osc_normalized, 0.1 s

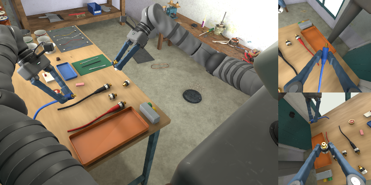R 595 -106 252, -3 76 -65, 93 -22 -30, 28. L 578 137 221, -58 -33 -74, -61 78 13, 20. Camera 62 264 711, 52 -50 -69, -64 -76 6

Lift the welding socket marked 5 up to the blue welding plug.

[-0.006, 0.032, 0.057, 0.122, 0.006, -0.033, 1.00, -0.006, -0.030, 0.047, 0.013, 0.045, 0.082, 1.00]
